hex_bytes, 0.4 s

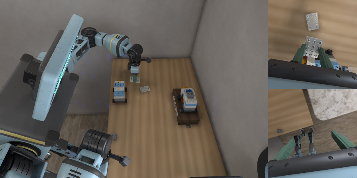R -107 771 295, 0 100 0, -6 0 -100, 110. L 9 944 951, 0 100 -2, -7 -2 -100, 41. Base. Camera 1066, 0 74 67, 100 0 0

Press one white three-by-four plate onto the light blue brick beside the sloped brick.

80080080080080080000041BA507568137F7724B87800800800
